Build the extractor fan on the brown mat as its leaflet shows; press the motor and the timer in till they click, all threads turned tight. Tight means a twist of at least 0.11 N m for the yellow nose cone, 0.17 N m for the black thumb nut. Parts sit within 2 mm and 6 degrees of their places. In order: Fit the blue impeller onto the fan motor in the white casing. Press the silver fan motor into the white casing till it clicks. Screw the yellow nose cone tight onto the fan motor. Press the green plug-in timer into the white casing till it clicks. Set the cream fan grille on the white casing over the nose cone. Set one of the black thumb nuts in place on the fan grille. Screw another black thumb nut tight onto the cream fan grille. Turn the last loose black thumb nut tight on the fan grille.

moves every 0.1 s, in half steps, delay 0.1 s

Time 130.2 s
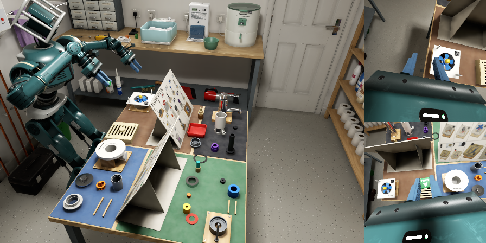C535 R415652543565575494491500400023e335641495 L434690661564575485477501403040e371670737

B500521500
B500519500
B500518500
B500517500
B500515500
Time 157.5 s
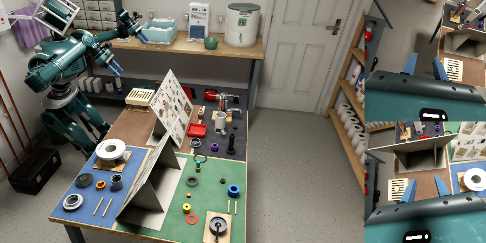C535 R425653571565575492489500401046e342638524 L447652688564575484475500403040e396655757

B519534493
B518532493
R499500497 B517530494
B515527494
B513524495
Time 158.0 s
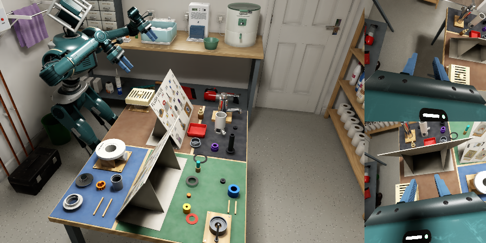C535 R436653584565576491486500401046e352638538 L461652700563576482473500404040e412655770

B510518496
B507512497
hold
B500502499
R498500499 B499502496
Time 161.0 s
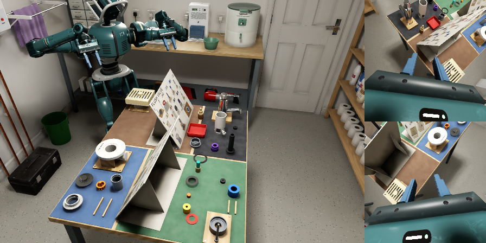C535 R381653593535575445415500447046e292638628 L487652649527576441409500459040e508655732

B502539436
B502538437
B502537439
B502537440
B502536441
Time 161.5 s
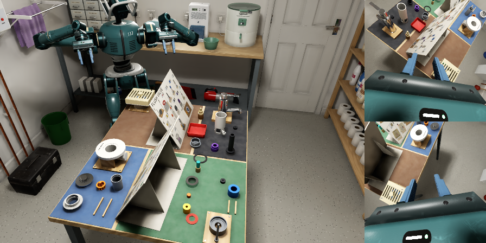C535 R368653603521575438405500468046e290638659 L483652633512576436402500482040e524655708

B502535443
B502533446
B501532448
B501530450
B501529452
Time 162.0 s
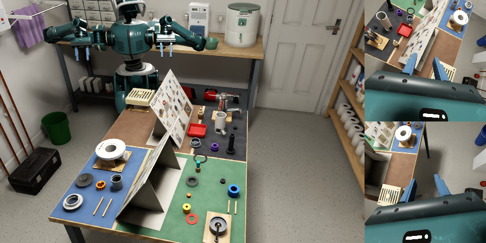C535 R358653615507575435401500489046e293638685 L478652619499576434400500502040e533655685

B501527455
B501525459
B501524462
B501521465
B501519469
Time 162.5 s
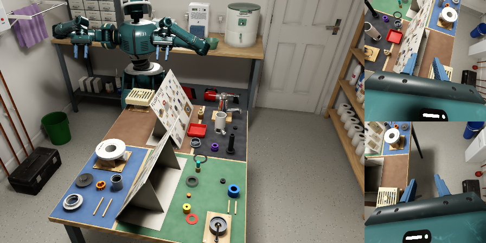C535 R353653624497575434400500505046e300638704 L472652610488576436402500518040e536655666

B500517473
B500515476
B500512480
B500510484
B500507488
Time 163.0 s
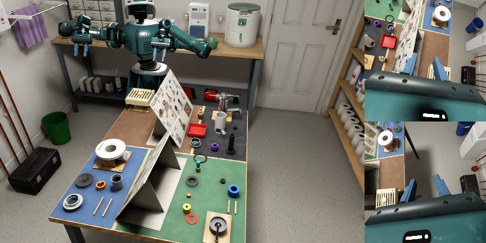C535 R351653630491576435401500513046e305638714 L468652606483576437404500527040e537655655

B500505492
B500502496
B500501499
B500502500
B500504500
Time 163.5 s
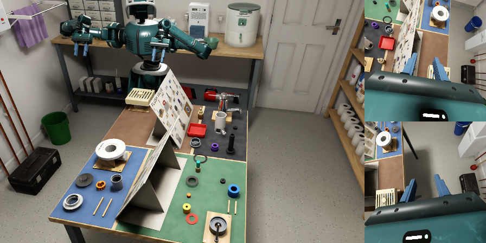C535 R350653631490576435401500515046e306638715 L467652605482576437404500528040e537655654

B500505500
B500507500
B500509500
B500511500
B500512500
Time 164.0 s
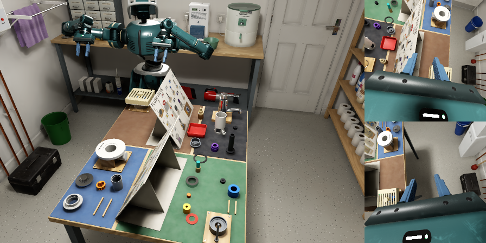C535 R355653630490576435401500515046e310638714 L471652604482576437404500528040e541655653

B500514499
B500516499
B500517500
B500518501
B500520500
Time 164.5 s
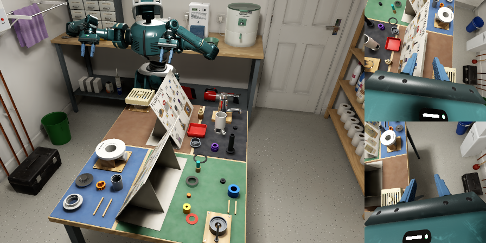C535 R363653628490576435401500515046e319638713 L480652602482576437404500528040e550655651

B500522500
B500524500
B500525500
B500526500
B500527500
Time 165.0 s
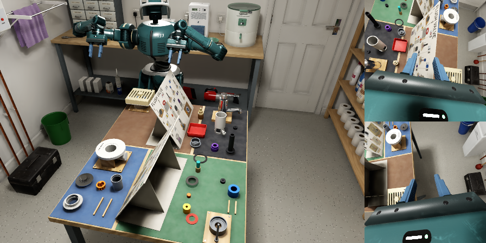C535 R376653625490576435401500515046e332638710 L493652599482576437404500528040e563655648

B500528500
B500530500
B500531500
B500532500
B500533500
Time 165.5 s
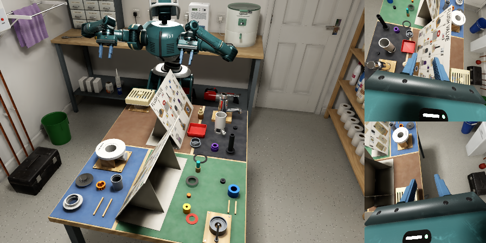C535 R393653621490576435401500515046e348638706 L509652595482576437404500528040e579655644

B500534500
B500535500
B500535500
B500536500
B500537500
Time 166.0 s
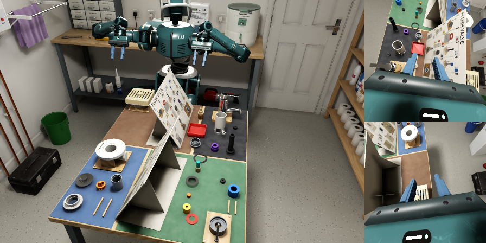C535 R412653617490576435401500515046e367638702 L528652591482576437404500528040e598655640

B500538499
B500538499
B500539500
B500539500
B500540500
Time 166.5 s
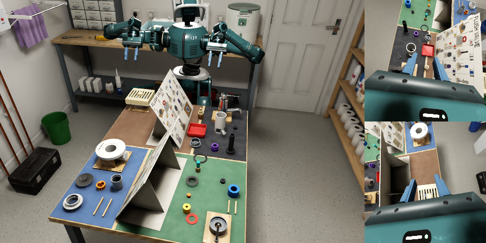C535 R433653613490576435401500515046e388638697 L549652586482576437404500528040e619655635

B500540500
B500540500
B500540500
B500540500
B500540500
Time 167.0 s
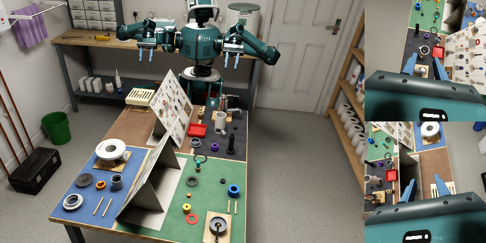C535 R454653608490576435401500515046e410638692 L571652581482576437404500528040e641655630

B500540500
B500540500
B500539500
B500539500
B500538500
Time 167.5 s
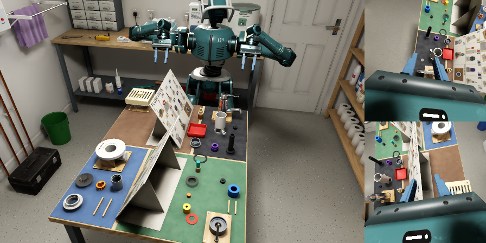C535 R476653603490576435401500515046e432638687 L592652576482576437404500528040e662655625

B500538500
B500537500
B500537500
B500536500
B500536500
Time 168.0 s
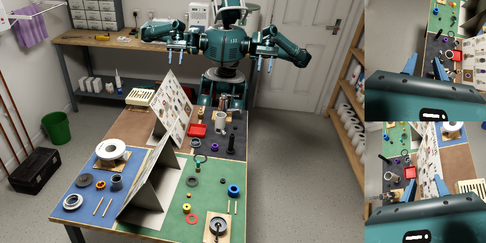C535 R496653598490576435401500515046e452638683 L613652572482576437404500528040e683655621

B500534500
B500533500
B500532500
B500532500
B500531500
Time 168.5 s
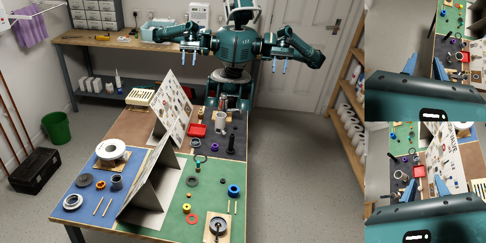C535 R514653594490576435401500515046e470638679 L631652568482576437404500528040e701655616

B501529500
B501528500
B500527500
B499525500
B500523500
